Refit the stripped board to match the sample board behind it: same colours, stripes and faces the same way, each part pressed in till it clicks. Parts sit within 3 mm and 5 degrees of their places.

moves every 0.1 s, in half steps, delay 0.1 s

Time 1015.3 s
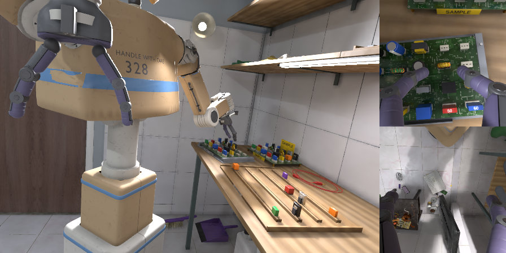C511 R464517334500600500598500518126t500426646i500574647e415441311 L573574575548586519535501406041t500529646i500472647e524540511

L532498391498506498500
L532498393498506498500
L530498395e452516481
L530498393498506500500e454512495
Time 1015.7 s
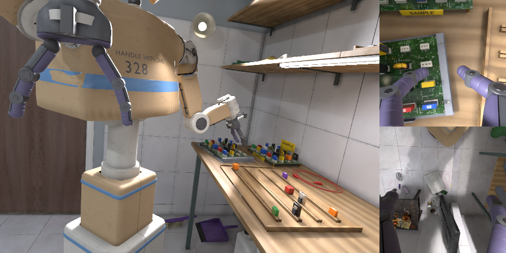C511 R463517334500600500598500518126t500426646i500574647e415441311 L580574552549586517531501405041t500529646i500472646e513546504

L532496393e466506515
L532498395500506498500e479500528
L532498393500506498500e493496538
L532498393498506498500e513490544
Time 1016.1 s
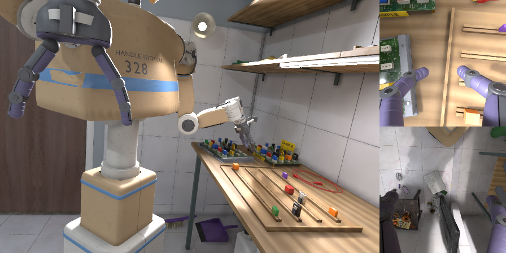C511 R463517334500600500598500518126t500426646i500574647e415441311 L587574530549586516529501404041t500529646i500472646e505547508

L532498391498506498500e535484541
L532500393498506500500
L530498395498506500500
L532498393498506500500
